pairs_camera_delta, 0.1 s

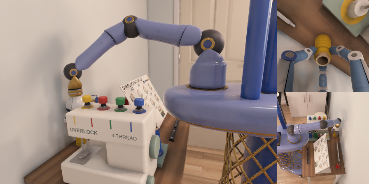R -269 158 781, 4 97 23, -17 24 -96, 32, tips 0 -24 146, 21 12 146, -21 12 146. Base. Camera 414, -4 -97 -23

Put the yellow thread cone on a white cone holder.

position x=+0 y=-4 z=-1 grip=-15 thumb thumb_x=+0 thumb_y=+9 thumb_z=-4 index index_x=-11 index_y=-6 index_z=-5 middle middle_x=+11 middle_y=-7 middle_z=-6
